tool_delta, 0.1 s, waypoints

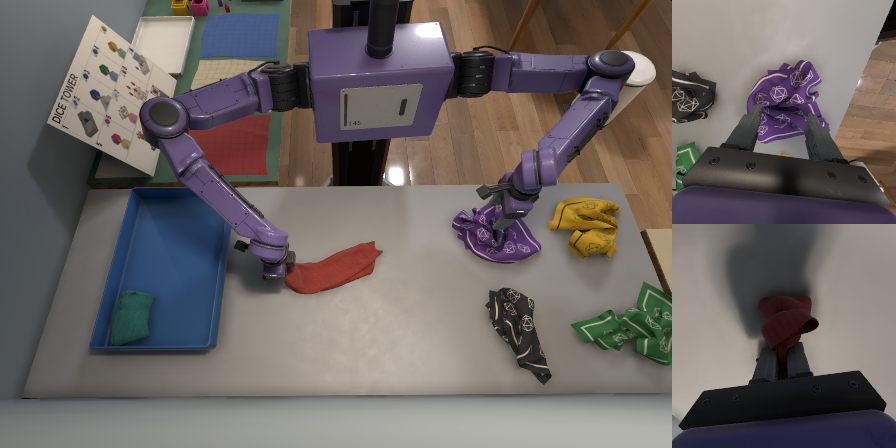R -160 945 295, 0 100 0, 5 0 100, 15. L 407 825 408, 0 100 0, 5 0 100, 61. Base. Camera 1757, -1 91 42, 100 1 0

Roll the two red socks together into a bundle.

R500500502500500501498 L500500500501500500500 B500500500
